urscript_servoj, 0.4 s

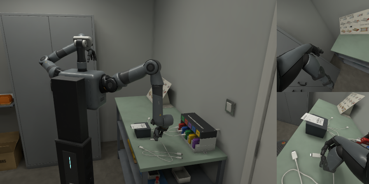R joints -10 123 -88 118 52 42 27, 125 -504 913, -19 22 -96, 96 26 -13, 0, tips 17 37 108, 24 51 109, 6 44 70, -13 41 61. L joints 77 81 -33 121 86 -97 58, 521 207 1385, 0 0 -100, -100 0 0, 96, tips 17 13 122, 29 -106 123, 6 -107 125, -18 -107 121. Torso joints 767. Base. Camera -1116 -776 1668, 91 29 -30, 31 -95 1
servoj([-0.1668, 2.1492, -1.5425, 2.0608, 0.9043, 0.7338, 0.4727]) # right
rq_move(255) # right
set_thumb([0.017, 0.037, 0.108]) # right
set_index([0.024, 0.051, 0.109]) # right
set_middle([0.006, 0.044, 0.070]) # right
set_ring([-0.013, 0.041, 0.061]) # right
servoj([1.3383, 1.4064, -0.5813, 2.1195, 1.4978, -1.7009, 1.0080]) # left
rq_move(0) # left
set_thumb([0.017, 0.013, 0.122]) # left
set_index([0.029, -0.106, 0.123]) # left
set_middle([0.006, -0.107, 0.125]) # left
set_ring([-0.018, -0.107, 0.121]) # left
set_torso([0.767])
set_base([0.000, 0.000, 0.0000])

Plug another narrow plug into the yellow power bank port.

servoj([-0.2153, 2.1076, -1.4244, 1.8583, 0.4811, 0.8258, 0.5189]) # right
set_thumb([0.018, 0.041, 0.106]) # right
set_index([0.024, 0.046, 0.106]) # right
set_ring([-0.013, 0.041, 0.062]) # right
set_base([0.000, 0.000, 0.0001])
